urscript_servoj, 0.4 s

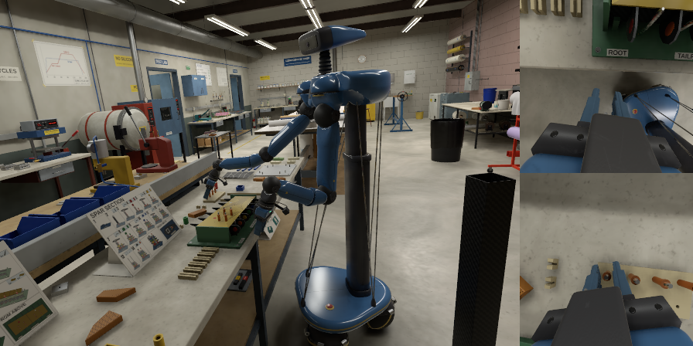R joints 11 42 45 5 -60 -11, 758 -329 820, 47 -1 -88, -2 -100 1, 25. L joints 31 -2 120 17 -106 -50, 424 351 859, 31 -14 -94, -43 -90 0, 26. Torso joints 652. Base. Camera 401 1585 1434, 0 -97 -25, -100 3 -9
servoj([0.1897, 0.7302, 0.7909, 0.0877, -1.0428, -0.2003]) # right
rq_move(188) # right
servoj([0.5466, -0.0362, 2.0968, 0.2991, -1.8487, -0.8752]) # left
rq_move(184) # left
set_torso([0.652])
set_base([0.000, 0.000, 0.0000])

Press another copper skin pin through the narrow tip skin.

servoj([0.1906, 0.7296, 0.7913, 0.0922, -1.0390, -0.2021]) # right
rq_move(255) # right
set_base([0.000, 0.000, -0.0002])
